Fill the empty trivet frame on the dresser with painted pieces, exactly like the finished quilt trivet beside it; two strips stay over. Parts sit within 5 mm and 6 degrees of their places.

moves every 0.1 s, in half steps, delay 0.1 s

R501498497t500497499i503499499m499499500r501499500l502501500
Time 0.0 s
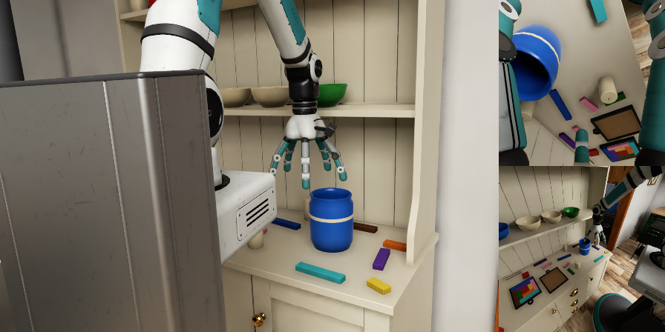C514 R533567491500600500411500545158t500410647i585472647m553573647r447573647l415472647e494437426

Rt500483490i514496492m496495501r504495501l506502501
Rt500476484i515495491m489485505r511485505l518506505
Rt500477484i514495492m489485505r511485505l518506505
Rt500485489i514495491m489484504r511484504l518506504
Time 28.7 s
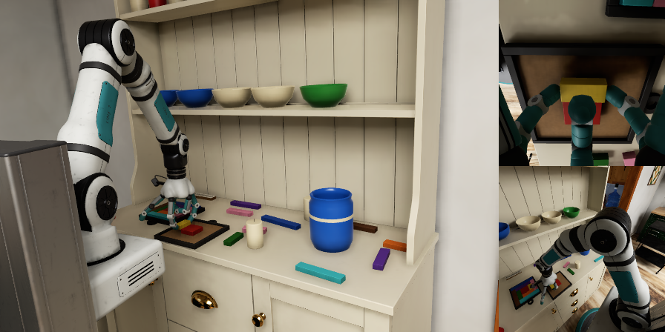C514 R438618554496600502600504504101t500381627i612463629m520528647r513483593l470491647e424484480

R504508495
R504504495
R502502496
hold
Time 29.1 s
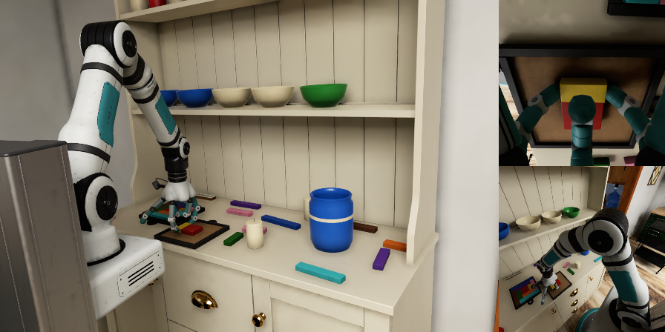C514 R439620553496600502600504504100t500381627i612463629m520528647r513483593l470491647e425485482

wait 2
Rm506509500l490497500
Rm506508499l492497499
Rl492497498
Rm502503500l494498500
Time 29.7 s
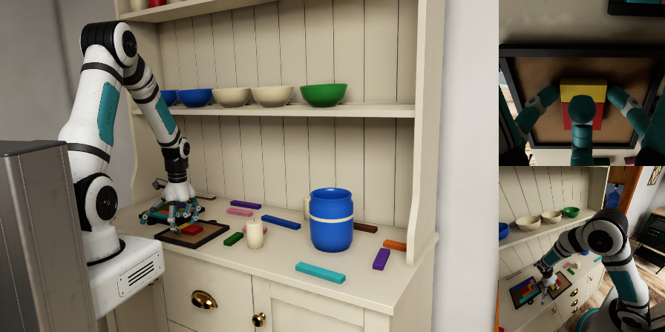C514 R439620553496600502600504504104t500381627i612463629m523533646r513483593l465489647e425485482

Rm500499501l497499500
Rm499498501l499500501
hold
hold
hold
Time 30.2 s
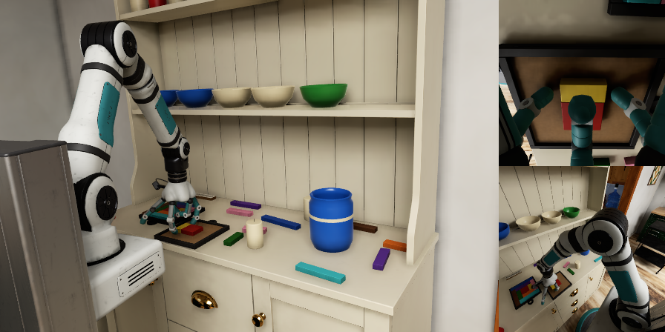C514 R439620553496600503600504504105t500381627i612463629m525534647r513483593l461487647e425485482

R509492495500494500500
R515482491499486498500
R525470487496478498500
R534462482493470497500
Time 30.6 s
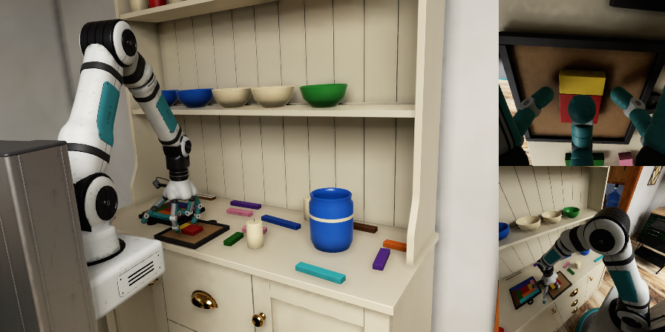C514 R441618552496600502599503511105t500381627i612463629m524534647r513483593l461488647e425484481

R548454476492460495500
R561448470490452492500
R571448467490450492500
R576454464491450489500
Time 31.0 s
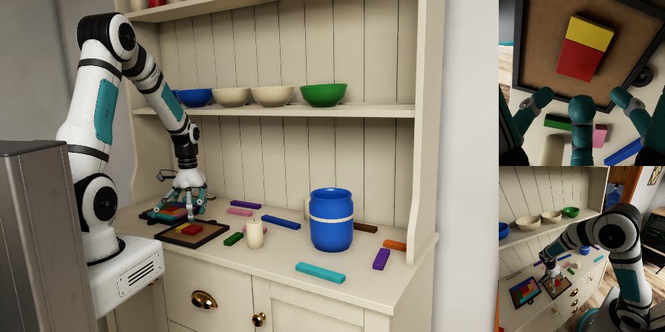C514 R452608547501600495591501541105t500381627i612463629m524534647r513483593l461488647e426482475

R581460463491448489500
R582464462493448488500
R587466462496450489500
R589468461496450489500
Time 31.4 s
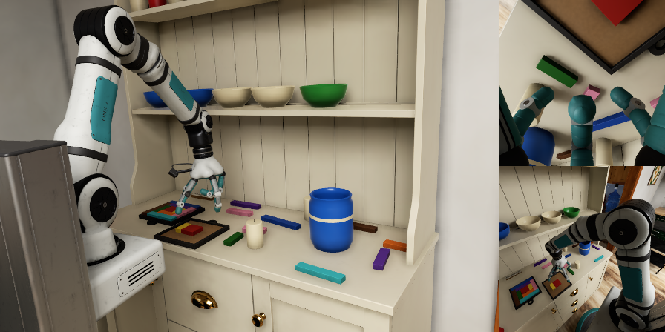C514 R469600540511599492570498572105t500381627i612463629m524534647r513483593l461488647e428479469

R589470461496450486500
R590472463498452485500
R590474463499452487500
R590474463500450488500
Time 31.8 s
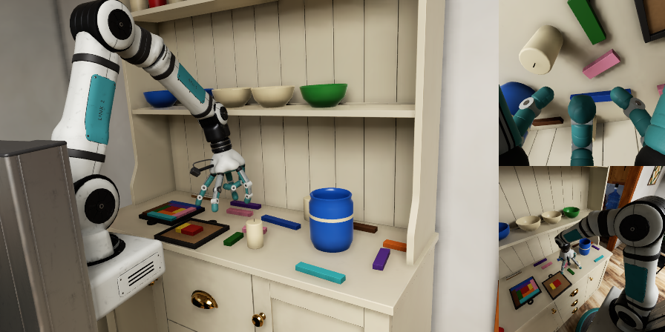C514 R489594532522598497539494592105t500381627i612463629m524534647r513483593l461488647e429477463

R592474463502450487500
R592474463503452486500
R592474463506452487500
R592476466506452487500
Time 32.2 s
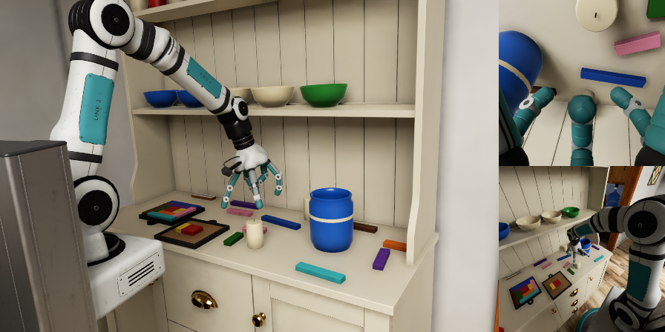C514 R508589525529595508503491600105t500381627i612463629m524534647r513483593l461488647e431476457

R591478469507454489500
R586478472505456490500
R584480473508458490500
R583480476509458492500
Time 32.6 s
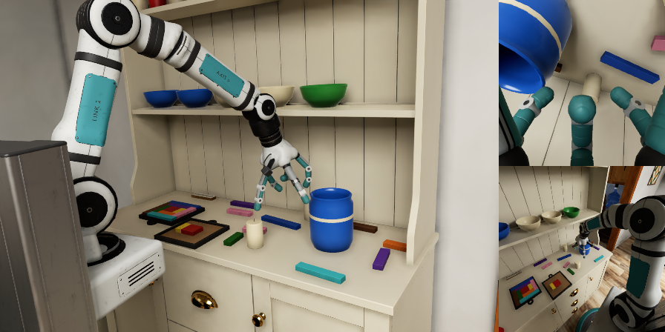C514 R528584520531592523470487594105t500381627i612463629m524534647r513483593l461488647e435476454

R584482477509458492500
R588482480510458494500
R592484482513458495500
R599486487514458496500
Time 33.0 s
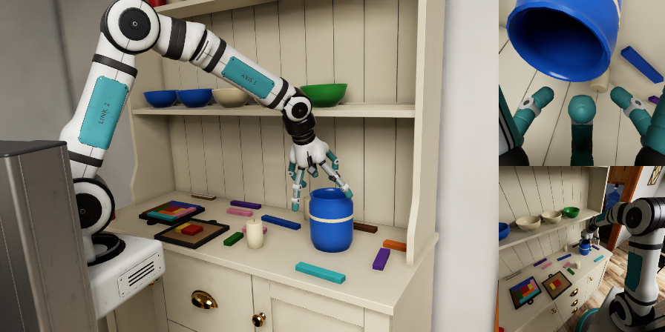C514 R546580516525589539442482580105t500381627i612463629m524534647r513483593l461488647e445479453

R606490495517458497500
R609498507518464499500
R606508521520474502500
R597528537521488504500
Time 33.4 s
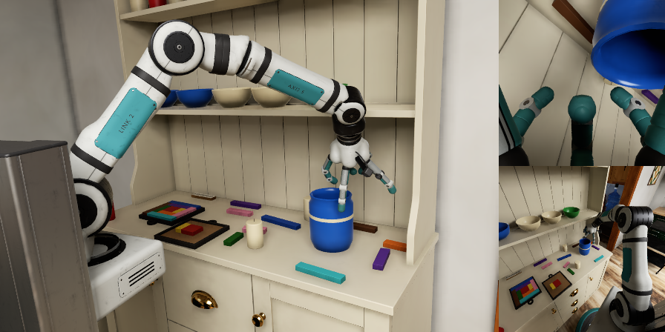C514 R569579517512583554423474558105t500381627i612463629m524534647r513483593l461488647e466491454

R584544547520504507500
R564556548516518507500
R545558543511530507500
R529554536509534507500
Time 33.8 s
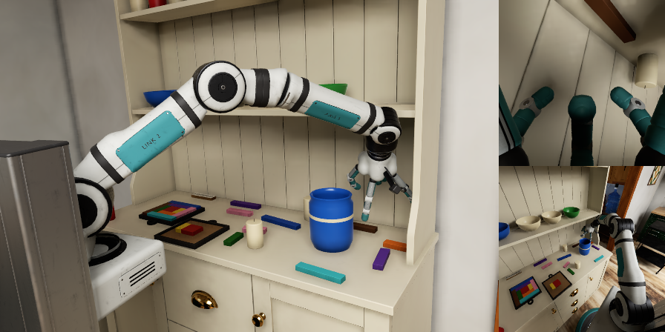C514 R585590526511576564427462557105t500381627i612463629m524534647r513483593l461488647e484510458

R518546526506532506500
R512536516505526504500
R507524512504520502500
R503518510502516503500
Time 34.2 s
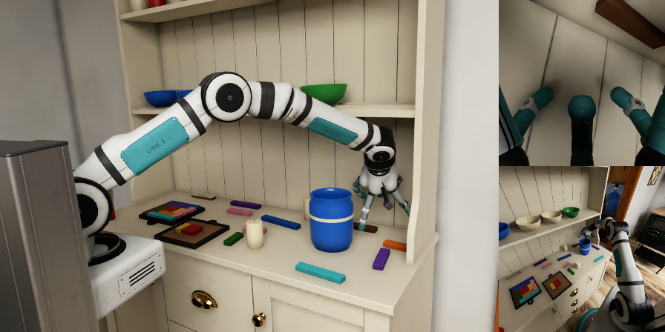C514 R590599531520574564442456569105t500381627i612463629m524534647r513483593l461488647e487516461

R502512508501512502500
hold
R497500499500502500500
hold
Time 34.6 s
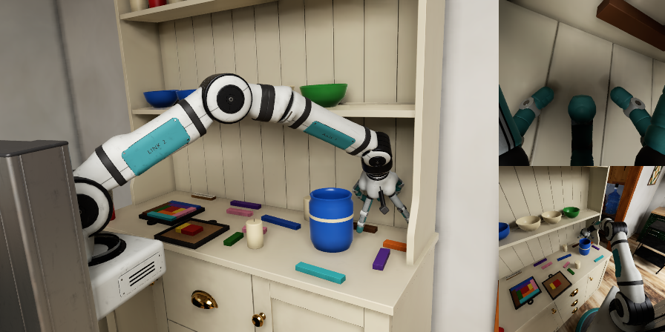C514 R591602533524574563448455573105t500381627i612463629m524534647r513483593l461488647e487516463

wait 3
R497496499
R496496500
hold
R496496500
hold
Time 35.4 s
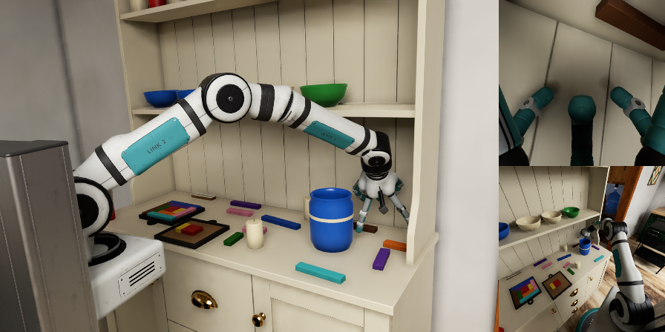C514 R591602533524574563448455573105t500381627i612463629m524534647r513483593l461488647e487516463

hold
R495498499
R492498498
R489498497500502500500
R486496497
R485496498
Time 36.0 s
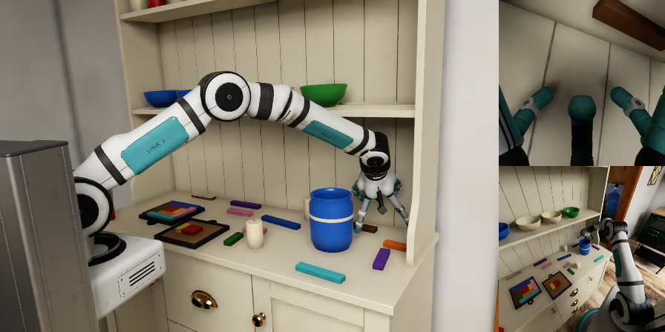C514 R590602533524574563448455573105t500381627i612463629m524534647r513483593l461488647e486515463

R485498498
R486498499
R487496498
R485496498i500501500
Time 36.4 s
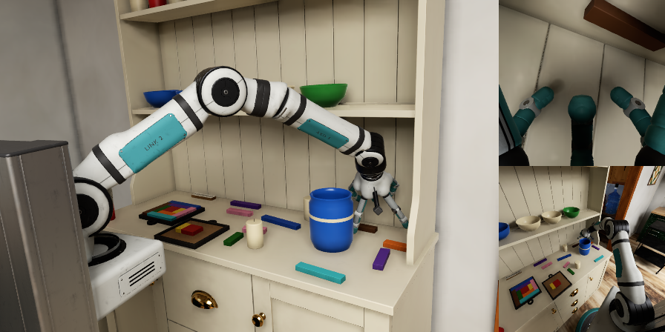C514 R587602532524574562449455573105t500381627i611463629m524534647r513483593l461488647e484513462

R485498498
R483498499i504503498
R483498499i506504497
R483498499i508505495
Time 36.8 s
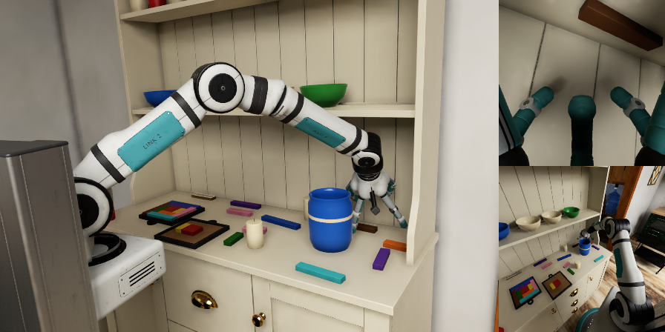C514 R585602532524574563448456573105t500381627i608463632m524534647r513483593l461488647e483510462

R483498499i510505493
R482498497i509504494
R482498497i507502495
R482498497i504499497
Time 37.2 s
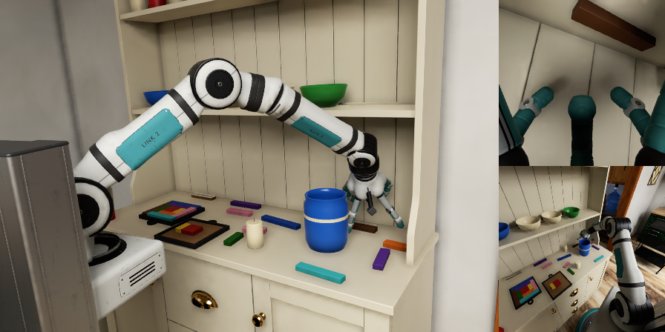C514 R583602532525574563448456573105t500381627i610468632m524534647r513483593l461488647e482508462

R480498498i502496497
R481498500i501493496
R483500499i502492495
R485500498i500495497
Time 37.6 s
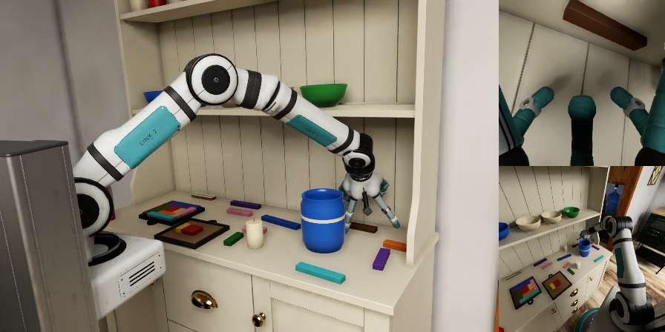C514 R580602532525574563448456573105t500381627i608464633m524534647r513483593l461488647e480506462

R485498498i500500499
R485498498i503506499
R485498498i508508497
R483498499i510508495
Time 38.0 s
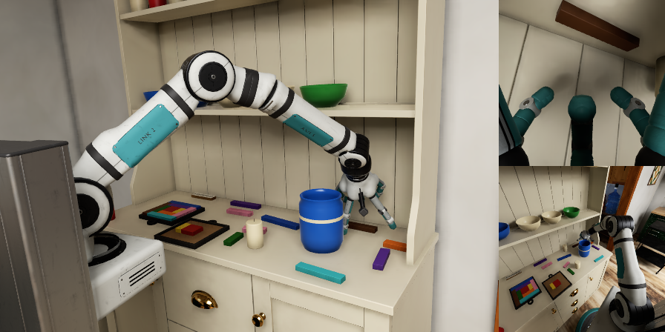C514 R578602531524574563448456573105t500381627i604461633m524534647r513483593l461488647e479505461

R482496497i511507494
R482496497i512506492
R484496496i511503492
R482498497i508499493
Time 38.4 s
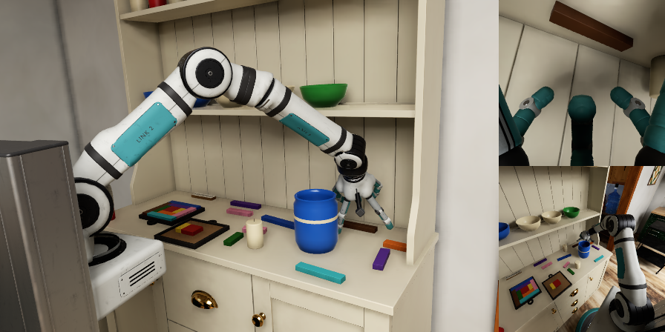C514 R575602531525574563448456573105t500381627i609469633m524534647r513483593l461488647e477503461

R485498498i505494495
R483498499i501490496
R484498496i499489497
R484496496i498490497
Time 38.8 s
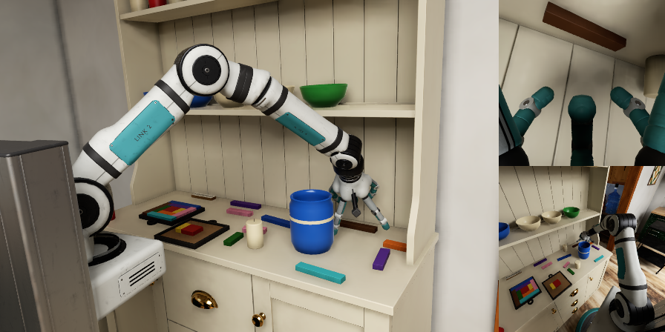C514 R572602531524574563448455573105t500381627i610465631m524534647r513483593l461488647e476501461

R486498497i497496500
R485498498i499504501
R485498498i504510500
R485498498i508509497
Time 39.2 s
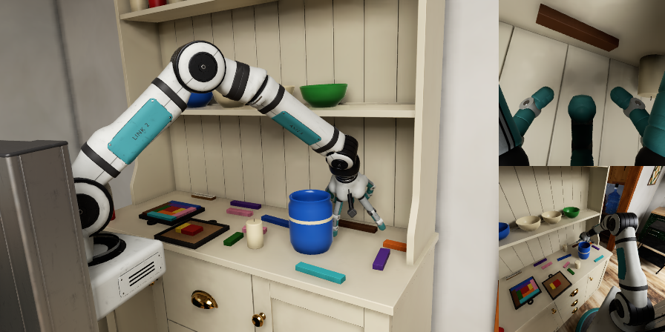C514 R570602530524574562448455573105t500381627i604457632m524534647r513483593l461488647e474500461

R483498499i510508495
R483496499i511507494
R485496498i510507494
Ri510505493
